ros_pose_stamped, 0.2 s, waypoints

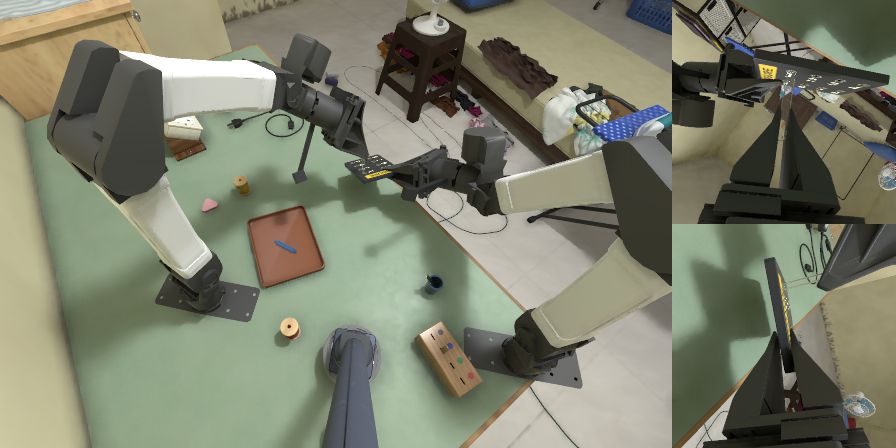R 371 -18 89, 47 78 -41, 40 23 89, 13. L 376 43 128, 20 -83 -53, 77 47 -44, 7. Camera -85 11 595, 51 10 -85, 19 -98 0
right_pose: {position: {x: 0.3714, y: -0.0179, z: 0.0893}, orientation: {x: 0.313, y: 0.779, z: 0.537, w: 0.085}}
right_gripper: {position: 0.0127}
left_pose: {position: {x: 0.3755, y: 0.0427, z: 0.1283}, orientation: {x: 0.335, y: 0.807, z: -0.392, w: 0.287}}
left_gripper: {position: 0.0069}

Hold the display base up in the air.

right_pose: {position: {x: 0.3723, y: -0.0173, z: 0.0912}, orientation: {x: 0.312, y: 0.777, z: 0.540, w: 0.086}}
right_gripper: {position: 0.0000}
left_pose: {position: {x: 0.3749, y: 0.0428, z: 0.1275}, orientation: {x: 0.335, y: 0.808, z: -0.392, w: 0.285}}
left_gripper: {position: 0.0000}
